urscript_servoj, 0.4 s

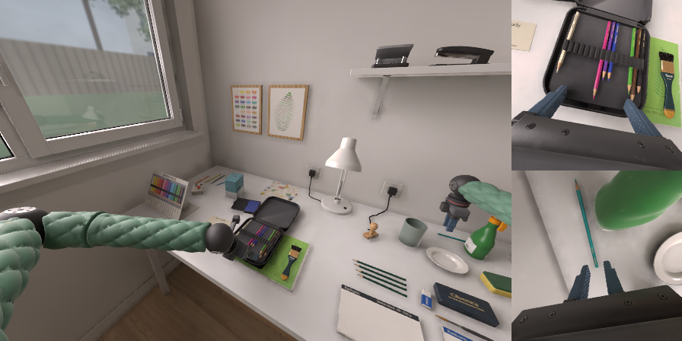R joints 73 55 -72 52 75 -88 108, 889 -760 59, -4 -9 -100, -93 38 0, 26. L joints 75 54 -97 132 39 -66 66, 640 131 51, 52 -22 -83, -39 -92 0, 104. Torso joints 587. Base. Camera 151 10 639, 89 13 -43, 14 -99 0
servoj([1.2675, 0.9636, -1.2540, 0.9128, 1.3023, -1.5417, 1.8900]) # right
rq_move(195) # right
servoj([1.3166, 0.9405, -1.6881, 2.3080, 0.6874, -1.1452, 1.1584]) # left
rq_move(15) # left
set_torso([0.587])
set_base([0.000, 0.000, 0.0000])

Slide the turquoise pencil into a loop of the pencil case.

servoj([1.2444, 0.9413, -1.2910, 0.8618, 1.3155, -1.4776, 1.8725]) # right
servoj([1.3101, 0.9339, -1.6950, 2.2975, 0.6855, -1.1459, 1.1577]) # left
set_torso([0.586])
set_base([0.000, 0.000, -0.0001])
